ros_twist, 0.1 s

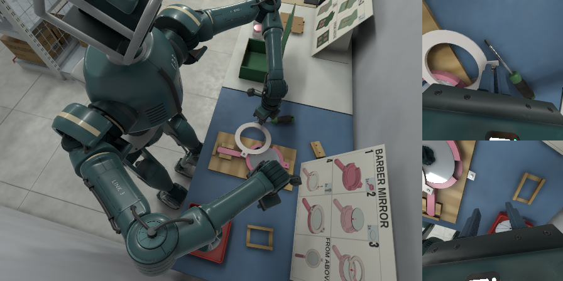R 485 -92 136, 0 0 -100, 76 -65 0, 52. L 393 240 49, -1 0 -100, 34 94 -1, 8. Base. Camera 428 -308 856, -20 40 -89, 89 46 1

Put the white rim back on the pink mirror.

right_twist: {linear: {x: 0.000, y: 0.000, z: 0.000}, angular: {x: 0.00, y: 0.00, z: 0.00}}
right_gripper: {position: 0.052}
left_twist: {linear: {x: 0.120, y: -0.018, z: 0.004}, angular: {x: -0.01, y: 0.02, z: 0.40}}
left_gripper: {position: 0.000}
cmd_vel: {linear: {x: 0.000, y: 0.000}, angular: {z: 0.00}}
